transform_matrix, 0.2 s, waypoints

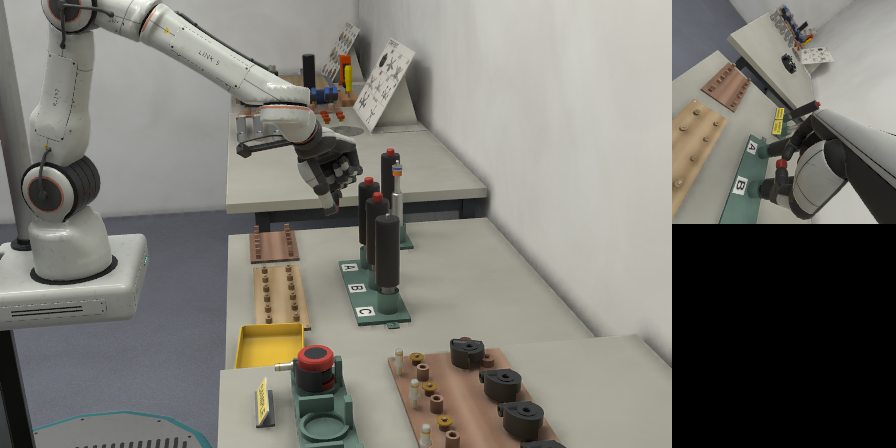R 602 -23 181, 34 -6 -94, 27 96 3, 5, tips 25 46 154, 26 82 156, 9 63 91, -14 60 81, -31 59 74. Base. Camera 425 -1483 701, 11 93 -35, 99 -13 -3
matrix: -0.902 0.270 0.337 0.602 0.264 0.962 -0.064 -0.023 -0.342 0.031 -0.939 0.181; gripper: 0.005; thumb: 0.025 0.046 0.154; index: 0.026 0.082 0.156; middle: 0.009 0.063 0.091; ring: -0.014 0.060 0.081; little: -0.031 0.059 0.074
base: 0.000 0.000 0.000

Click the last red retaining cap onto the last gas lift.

matrix: -0.860 0.395 0.324 0.614 0.381 0.918 -0.109 -0.039 -0.341 0.030 -0.940 0.228; gripper: 0.000; thumb: 0.025 0.053 0.152; index: 0.026 0.077 0.155; middle: 0.009 0.064 0.089; ring: -0.014 0.061 0.079; little: -0.030 0.059 0.073
